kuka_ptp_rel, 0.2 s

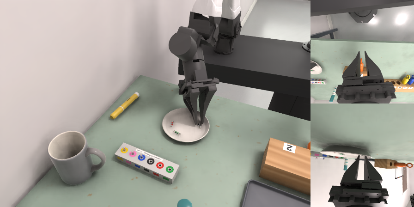R joints -15 7 154 -24 57 -31, 386 -312 17, 69 38 -62, -48 88 0, 14. L joints 51 31 80 68 90 52, 272 -19 110, 0 -1 -100, -1 100 -1, 14. Camera 862 -247 489, -70 -28 -66, -35 94 -3

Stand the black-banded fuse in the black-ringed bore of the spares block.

R: GRIP(9.0)
